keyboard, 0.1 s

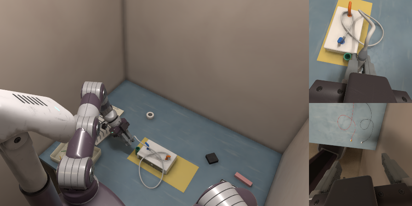R 328 1020 326, 0 100 0, 97 0 -25, 94. L -70 1152 834, 57 75 -34, -51 0 -86, 16. Base. Camera 1298, 4 72 70, 100 -5 0

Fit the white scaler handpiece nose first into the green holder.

L> d4 r1 w2 k2 l2 x15
